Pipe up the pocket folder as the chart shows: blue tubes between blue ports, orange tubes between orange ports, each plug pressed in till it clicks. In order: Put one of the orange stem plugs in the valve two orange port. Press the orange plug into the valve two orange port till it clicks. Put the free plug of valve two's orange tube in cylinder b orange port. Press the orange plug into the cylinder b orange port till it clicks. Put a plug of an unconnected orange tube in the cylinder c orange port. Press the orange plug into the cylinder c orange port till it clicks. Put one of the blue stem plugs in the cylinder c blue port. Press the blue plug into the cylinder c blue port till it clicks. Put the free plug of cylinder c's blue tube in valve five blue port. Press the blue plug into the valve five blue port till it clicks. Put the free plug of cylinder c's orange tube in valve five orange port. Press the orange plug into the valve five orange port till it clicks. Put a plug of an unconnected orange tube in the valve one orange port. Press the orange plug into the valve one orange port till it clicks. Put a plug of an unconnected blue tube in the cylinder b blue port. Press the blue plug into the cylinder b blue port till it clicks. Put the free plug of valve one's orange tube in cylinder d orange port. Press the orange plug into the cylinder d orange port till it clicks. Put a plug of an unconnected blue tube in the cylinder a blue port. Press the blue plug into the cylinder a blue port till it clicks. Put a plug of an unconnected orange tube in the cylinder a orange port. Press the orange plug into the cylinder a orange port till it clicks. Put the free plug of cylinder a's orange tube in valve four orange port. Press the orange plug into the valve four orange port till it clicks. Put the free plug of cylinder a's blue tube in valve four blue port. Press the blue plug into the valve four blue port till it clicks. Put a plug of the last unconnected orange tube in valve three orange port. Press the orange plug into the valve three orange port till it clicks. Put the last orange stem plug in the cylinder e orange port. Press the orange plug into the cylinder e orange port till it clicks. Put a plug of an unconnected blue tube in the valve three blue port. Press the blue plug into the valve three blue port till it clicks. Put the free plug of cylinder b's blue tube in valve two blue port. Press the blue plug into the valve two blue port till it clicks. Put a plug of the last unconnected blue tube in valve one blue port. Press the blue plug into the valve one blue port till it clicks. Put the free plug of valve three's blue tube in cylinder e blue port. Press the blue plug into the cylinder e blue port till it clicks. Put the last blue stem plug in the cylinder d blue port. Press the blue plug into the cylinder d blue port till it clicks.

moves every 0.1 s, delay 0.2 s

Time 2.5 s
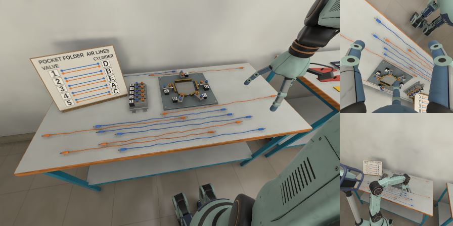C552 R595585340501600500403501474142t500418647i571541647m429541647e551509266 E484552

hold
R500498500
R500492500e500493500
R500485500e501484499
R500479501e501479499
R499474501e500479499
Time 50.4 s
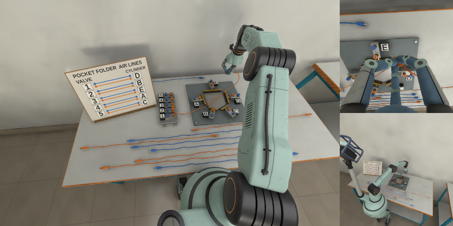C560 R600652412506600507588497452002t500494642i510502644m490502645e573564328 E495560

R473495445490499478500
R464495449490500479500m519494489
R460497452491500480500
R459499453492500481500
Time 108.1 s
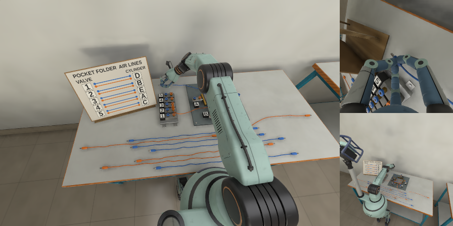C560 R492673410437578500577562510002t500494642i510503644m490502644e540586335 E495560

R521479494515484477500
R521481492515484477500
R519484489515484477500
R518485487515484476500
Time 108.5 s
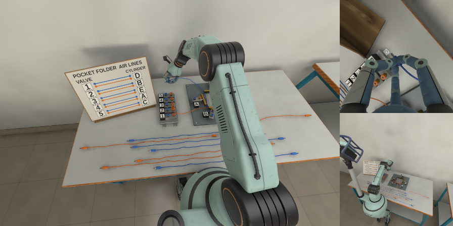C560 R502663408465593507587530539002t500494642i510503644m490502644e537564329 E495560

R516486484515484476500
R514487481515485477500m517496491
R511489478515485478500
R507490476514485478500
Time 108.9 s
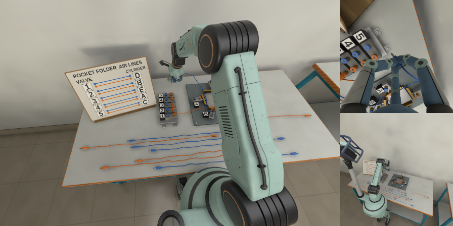C560 R511656402495597524578489562002t500494642i510503644m490502644e532547320 E495560

R500492476513486479500i483494490
R493495477512487481500
R483501478513486480500
R473506480514486479500t500506497
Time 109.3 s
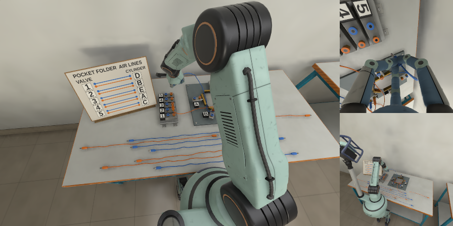C560 R513652392517588544554454571002t500495642i510503644m490502644e527536309 E495560

R464511486512488483500
R462517491509490487500
R473521496505495493500
R486521498
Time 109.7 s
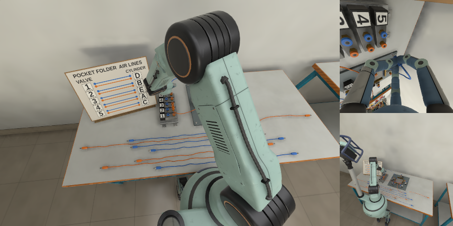C560 R500655386529572563525431568002t500495642i510503644m490502644e514538305 E495560

R495513499m517495490
hold
hold
hold
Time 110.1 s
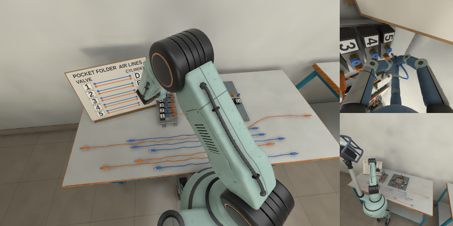C560 R494662385530569565520428567002t500495642i510503644m490502644e506546306 E495560

R500503500
R499506500500500501500
R500506500
R502504501
R503503502
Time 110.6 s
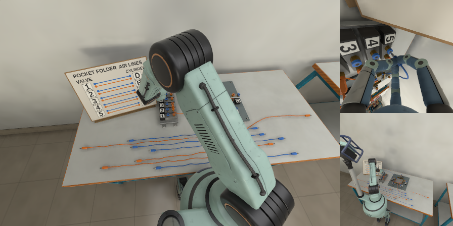C560 R494663385530570565520428567002t500495642i510503644m490502644e506546307 E495560

R503503503
R501502501m517496490
R498502499
R498502499
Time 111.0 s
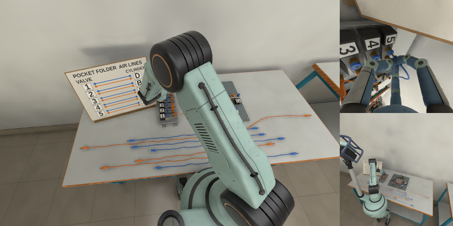C560 R495665385530570565521428567002t500495642i510503644m490502644e506547308 E495560

R500504500
R501505500
R501506500
Rm517494490
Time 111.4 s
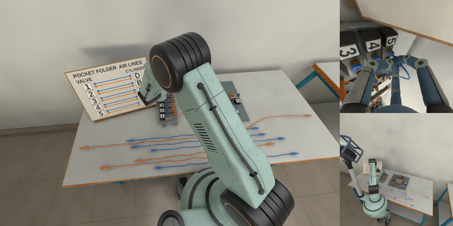C560 R495666385530569566521428567001t500495642i510503644m490503644e505548308 E495560

hold
hold
R500502500
Rt500508495i480491487m520492487
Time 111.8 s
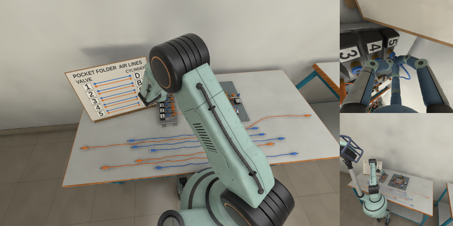C560 R495667385529569566521428567001t500496642i510504644m490503644e505549309 E495560

R500504500t500513491i474488480m526489480
R501506500t500510493i479490485m521491486
R501504500497500501500t500503498i492496496m508497496
R501501501493500502500t500498501i501500500m499500500
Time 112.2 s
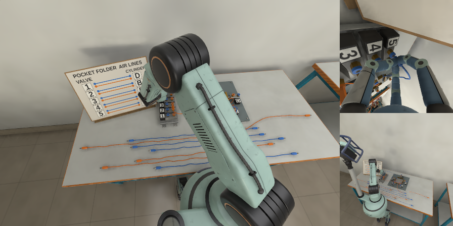C560 R495667385529569566521428566001t500496642i510504644m490503644e505549309 E495560

R502497502486500505500t500496501i503501500m497501500
R502494503480500508500m498501500
R502490505477500510500t500498500
R502489506477500511500
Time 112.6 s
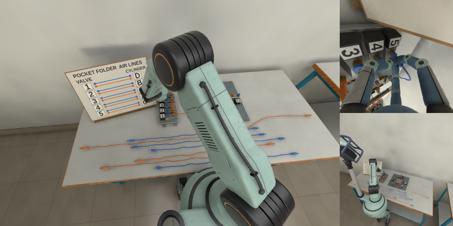C560 R495667385527577558523437574004t500494642i512504644m489504644e508547309 E495560

R501490506477500511500
R501491506476500510500t500491504i501504502m498504502
R501491507475500511500
R500492506478500511500t500498504i498501502m502501502
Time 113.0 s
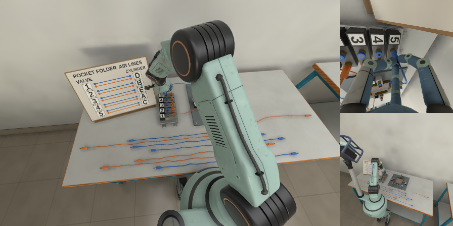C560 R496664386514595529531468590007t500492642i513505644m488505644e517544312 E495560

R500496503487500507500t500502502
R500499501t500504500i496498500m504498500
Rt500506500i495498500m505497500
Ri496498500m505497500
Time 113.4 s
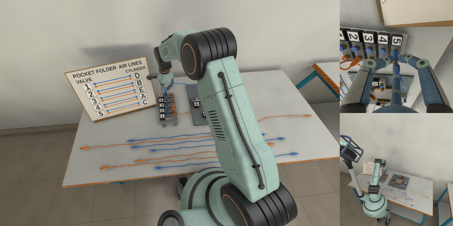C560 R496661388500600500533499594012t500487647i513507647m488507647e522551319 E495560

Rt500505500i496498500m505497500
Rt500506500i495497500m505497500
Rt500506499m506497499
Ri495497500m502499499
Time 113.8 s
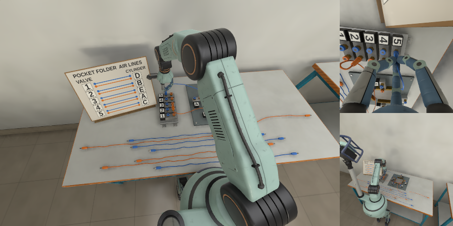C560 R496661388500600500533500594003t500492647i508505647m491505647e522551319 E495560

Rt500502498i493496499
Rt500504498i494496498m504497498
Rt500513493i486492491m515491491
Rt500523487i476486480m527485480
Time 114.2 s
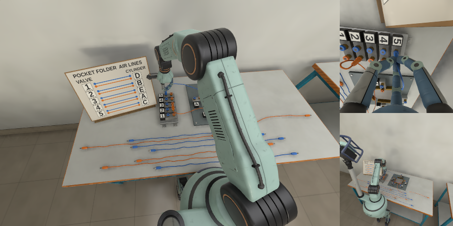C560 R496660388500600500533500594001t500493648i507504649m491505648e523551319 E495560

Rt500530479i467481468m536480468
R500503500
R500507499i470481471
R500510499i471481471
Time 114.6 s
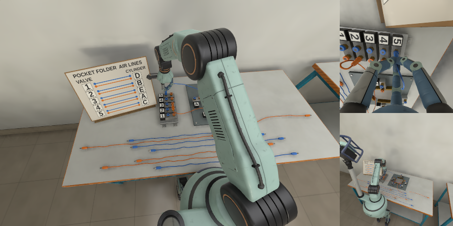C560 R496660388500600500533500594000t500494648i503503647m491506648e523551319 E495560

R500512499
R500513499
hold
Ri471481472m535479469
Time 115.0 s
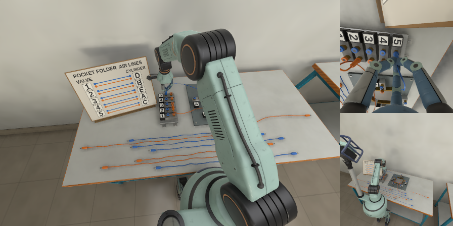C560 R496662388500600501533499594000t500494647i503504646m492506648e522552320 E495560

hold
hold
R500503500t500526482i473482474m533480472
R500497499t500512490i487490486m520488484
R500493500t500492498i507502498m499500496
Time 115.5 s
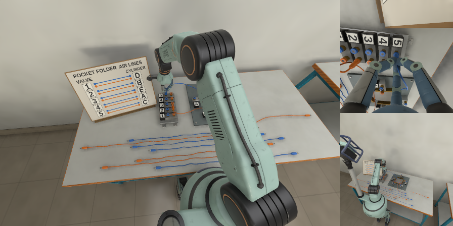C560 R496663388500600501533499594000t500494647i502504646m492506648e522552320 E495560

R500489500t500482500i518508501m488506499
R500478500t500481501i520510502m486508500
R500470499t500486501i516509502m486508500
R500468499t500496500i506504501m490506500
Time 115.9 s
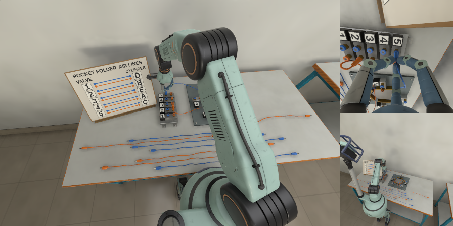C560 R496659387500600500533500594015t500483646i512507645m486508646e523551318 E495560

R502468500m497502500
R512473498499499500500m502499501
R526480496499497499500i499499500
R543488494498495498500
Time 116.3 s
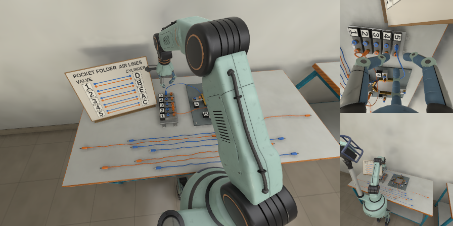C560 R497645387500600500533500594037t500475647i522513647m475514646e524544315 E495560

R555494492496492497500
R560498491496490497500
R560500491496489496500
R561501491495487496500
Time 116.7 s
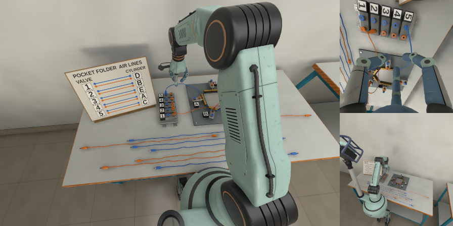C560 R517640384503600496524503597033t500475647i521512647m479512647e533537312 E495560

R562501491494486495500
R560502492494486495500
R561503492494485494500
R561505491494484494500
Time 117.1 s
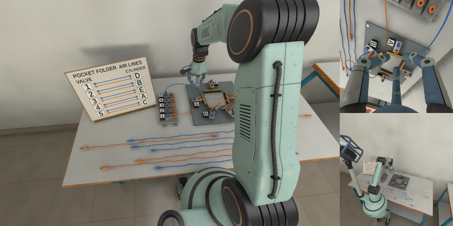C560 R544640379510599490505509599033t500475647i521512647m479512647e543533311 E495560

R560506491494484494500
R561506491493483494500
R560506491493483494500
R560507491493483494500
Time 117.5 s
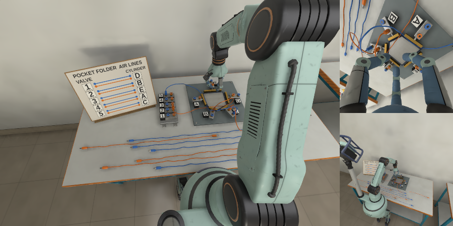C560 R571642374520597485482519596033t500475647i521512647m479512647e553533311 E495560

R560507491493482493500
R560507491493481493500
R560508491493481493500
R560508491493482493500
